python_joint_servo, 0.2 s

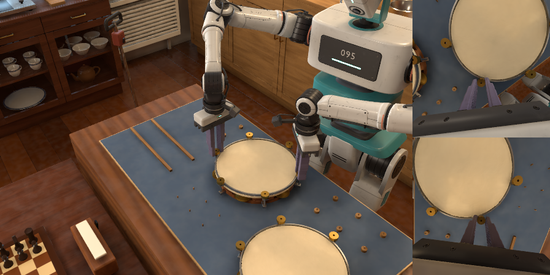R joints 112 35 -124 89 -71 70 143, 513 -219 73, 0 0 -100, 99 -13 0, 24. L joints 98 22 -100 103 -85 81 -141, 412 49 74, 0 0 -100, -66 -75 0, 23. Torso joints 385. Base. Camera 1224 536 953, -52 -58 -62, -72 69 -5
right.servo_j([1.953, 0.615, -2.165, 1.557, -1.242, 1.228, 2.488])
right.gripper.move(0.024)
left.servo_j([1.702, 0.385, -1.741, 1.802, -1.477, 1.422, -2.462])
left.gripper.move(0.023)
torso.move(0.385)
base.move(0.000, 0.000, 0.000)

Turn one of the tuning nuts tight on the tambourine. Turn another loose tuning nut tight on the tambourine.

right.servo_j([1.967, 0.605, -2.189, 1.554, -1.223, 1.216, 2.807])
right.gripper.move(0.019)
left.servo_j([1.690, 0.385, -1.727, 1.800, -1.485, 1.435, -2.786])
left.gripper.move(0.019)
